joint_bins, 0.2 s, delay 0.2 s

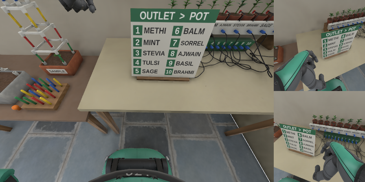R joints 68 78 -9 90 -77 104 -148, 446 -411 342, -13 55 -82, 98 -5 -20, 28, tips 16 17 107, 16 76 108, 6 44 74, -10 41 66, -22 39 60. L joints 111 55 -62 105 -73 91 -111, 460 117 332, -34 -50 -79, -93 6 36, 28, tips 16 -17 107, 16 -76 108, 6 -44 74, -10 -40 66, -21 -39 59. Torso joints 178. Base. Head 0 43. Camera 169 0 411, 57 0 -82, 0 -100 0

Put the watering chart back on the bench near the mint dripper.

128 128 128 128 128 128 128 74 128 128 128 128 128 128 128 128 128 128 128 128 128 128 128 128 128 128 128 128 128 129 74 128 128 128 128 128 128 128 128 128 128 128 128 128 128 128 128 128 128 128 128 128
